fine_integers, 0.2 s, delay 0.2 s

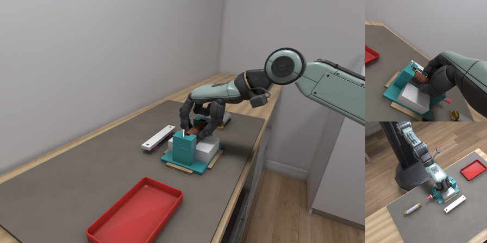R 715 -50 84, 29 -1 -96, 96 -2 29, 21, tips 19 35 148, 30 76 150, 8 76 150, -13 49 72. Camera 522 415 334, 41 -82 -41, -89 -46 2
71517,-5046,8405,20820,20441,3003,2135,1942,3521,14812,3039,7566,14981,760,7566,14979,-1335,4919,7221

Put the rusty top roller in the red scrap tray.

71503,-4456,14213,20812,20414,3027,674,2247,6118,13910,2862,6192,14549,699,6214,14430,-1337,5076,6819
